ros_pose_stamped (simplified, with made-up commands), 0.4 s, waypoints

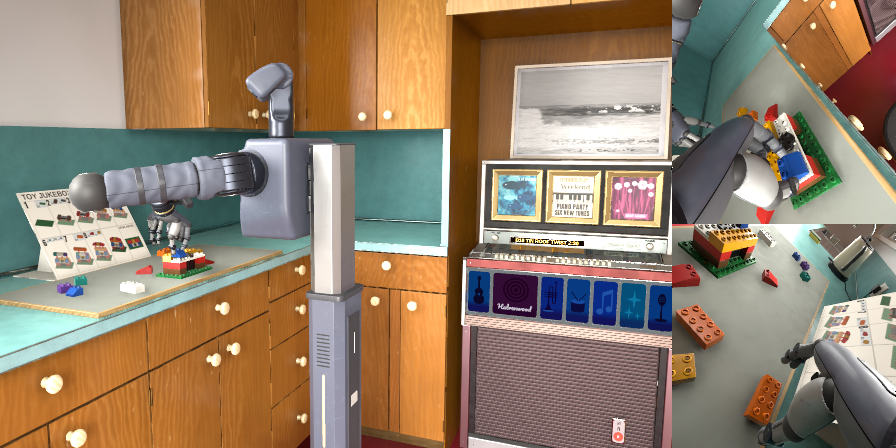R 662 -202 69, 0 0 -100, -11 99 0, 87, tips 15 -3 125, 24 97 126, 6 100 125, -10 40 66, -21 39 60. L 382 63 94, 14 1 -99, -3 100 1, 14, tips 15 -27 124, 15 -68 125, 6 -45 63, -10 -43 56, -22 -42 51. Base. Camera -809 1490 413, 42 -90 -13, -91 -42 -1
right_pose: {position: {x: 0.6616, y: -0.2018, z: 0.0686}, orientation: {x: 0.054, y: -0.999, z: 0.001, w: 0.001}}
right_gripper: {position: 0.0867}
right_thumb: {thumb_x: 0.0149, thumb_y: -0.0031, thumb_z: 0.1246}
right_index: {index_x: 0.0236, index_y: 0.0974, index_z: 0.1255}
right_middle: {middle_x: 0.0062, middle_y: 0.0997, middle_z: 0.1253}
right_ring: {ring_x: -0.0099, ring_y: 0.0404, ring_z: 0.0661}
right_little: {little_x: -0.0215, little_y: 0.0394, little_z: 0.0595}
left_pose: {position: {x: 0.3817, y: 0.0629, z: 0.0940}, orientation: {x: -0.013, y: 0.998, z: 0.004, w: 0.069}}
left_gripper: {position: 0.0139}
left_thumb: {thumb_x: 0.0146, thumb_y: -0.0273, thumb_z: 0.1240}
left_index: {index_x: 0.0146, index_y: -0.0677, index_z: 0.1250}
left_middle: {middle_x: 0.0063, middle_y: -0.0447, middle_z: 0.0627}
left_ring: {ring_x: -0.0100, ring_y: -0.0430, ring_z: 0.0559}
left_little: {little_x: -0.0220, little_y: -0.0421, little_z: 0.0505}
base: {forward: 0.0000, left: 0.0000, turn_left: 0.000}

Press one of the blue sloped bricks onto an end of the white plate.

right_pose: {position: {x: 0.6617, y: -0.2022, z: 0.0681}, orientation: {x: 0.053, y: -0.999, z: 0.001, w: 0.001}}
right_gripper: {position: 0.0839}
right_thumb: {thumb_x: 0.0151, thumb_y: -0.0028, thumb_z: 0.1241}
right_index: {index_x: 0.0235, index_y: 0.0969, index_z: 0.1249}
right_middle: {middle_x: 0.0062, middle_y: 0.0963, middle_z: 0.1253}
right_ring: {ring_x: -0.0099, ring_y: 0.0403, ring_z: 0.0659}
right_little: {little_x: -0.0212, little_y: 0.0395, little_z: 0.0595}
left_pose: {position: {x: 0.3847, y: 0.0624, z: 0.0863}, orientation: {x: -0.013, y: 0.998, z: 0.004, w: 0.069}}
left_gripper: {position: 0.0003}
left_thumb: {thumb_x: 0.0167, thumb_y: -0.0508, thumb_z: 0.1160}
left_index: {index_x: 0.0185, index_y: -0.0433, index_z: 0.1166}
left_ring: {ring_x: -0.0102, ring_y: -0.0424, ring_z: 0.0558}
left_little: {little_x: -0.0217, little_y: -0.0422, little_z: 0.0505}
